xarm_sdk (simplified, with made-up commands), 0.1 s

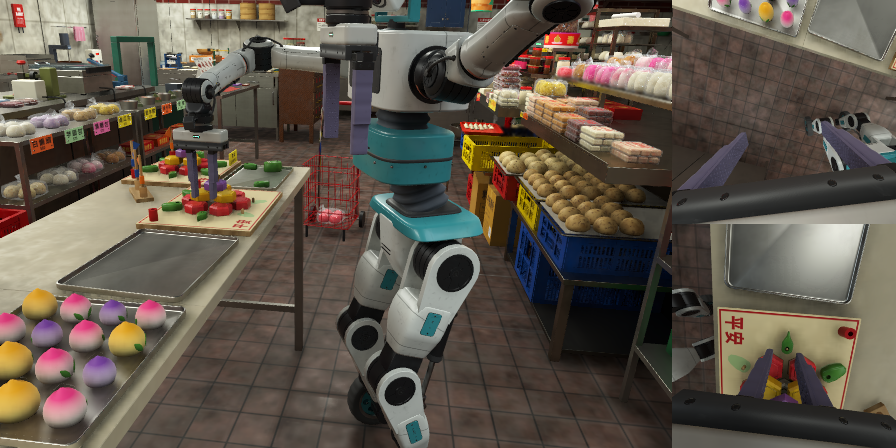R 515 -159 83, 0 0 -100, 88 -47 0, 39. L 326 407 323, 0 0 -100, 0 -100 0, 128. Base. Camera 582 1174 467, -29 -90 -34, -95 30 2
right.set_servo_cartesian([514.8, -159.1, 83.0, 180.0, 0.0, 61.7])
right.set_gripper_position(257)
left.set_servo_cartesian([325.8, 407.5, 322.9, 180.0, 0.0, 0.1])
left.set_gripper_position(850)
base.move(0.0, 0.0, 0.0)

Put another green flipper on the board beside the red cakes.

right.set_servo_cartesian([478.2, -182.5, 112.3, 180.0, 0.0, 54.8])
left.set_servo_cartesian([325.6, 407.1, 323.4, 180.0, -0.1, 0.1])
